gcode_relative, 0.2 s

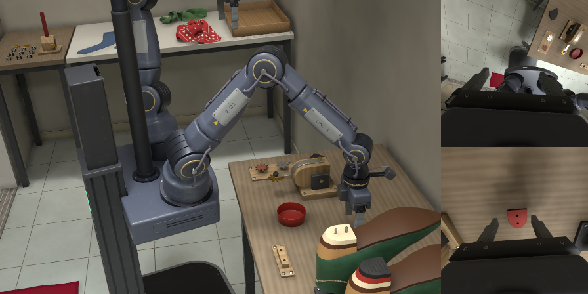R 444 -455 53, 0 0 -100, -24 -97 0, 72. L 339 164 465, 0 0 -100, 0 -100 0, 110. Base. Camera -251 -1455 990, 27 82 -50, 94 -35 -7

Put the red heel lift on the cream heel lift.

T1 G91 G1 X-2.3 Y-2.9 Z-11.0
T2 G91 G1 X0.0 Y0.3 Z0.0
